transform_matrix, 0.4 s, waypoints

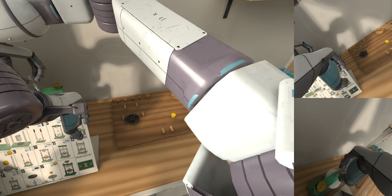R 842 -133 341, 2 5 -100, 0 -100 -5, 18, tips 21 37 153, 34 76 155, 9 76 154. L 498 -134 297, 0 0 -100, -76 65 0, 36, tips 22 -30 153, 33 -86 155, 9 -86 154. Base. Head -52 42. Camera 179 -67 640, 46 -59 -66, -79 -62 0
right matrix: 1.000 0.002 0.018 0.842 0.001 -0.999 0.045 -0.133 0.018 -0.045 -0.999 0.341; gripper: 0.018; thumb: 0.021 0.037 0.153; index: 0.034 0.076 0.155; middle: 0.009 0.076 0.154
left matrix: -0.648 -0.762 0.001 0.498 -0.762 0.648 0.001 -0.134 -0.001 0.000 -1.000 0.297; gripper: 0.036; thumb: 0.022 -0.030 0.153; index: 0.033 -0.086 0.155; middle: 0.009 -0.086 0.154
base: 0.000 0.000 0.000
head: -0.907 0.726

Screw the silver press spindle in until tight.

right matrix: 0.963 0.270 0.008 0.842 0.269 -0.962 0.037 -0.130 0.017 -0.033 -0.999 0.340; gripper: 0.022; thumb: 0.020 0.035 0.153; index: 0.034 0.078 0.155; middle: 0.009 0.078 0.154
left matrix: -0.648 -0.762 -0.001 0.499 -0.762 0.648 -0.001 -0.133 0.002 0.000 -1.000 0.296
